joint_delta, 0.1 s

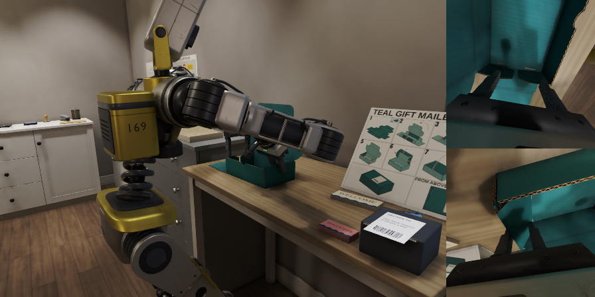R joints 67 24 -84 112 -140 86 -97, 451 -20 59, 50 10 -86, -7 99 8, 32. L joints 108 44 -122 107 -82 69 -33, 425 199 80, -1 0 -100, -100 0 1, 82. Torso joints 357. Base. Camera -278 -805 386, 52 83 -23, 84 -54 -4

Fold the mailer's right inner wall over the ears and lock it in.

R497477476475482530516496 L487500489505480482512501 T499 B500500500
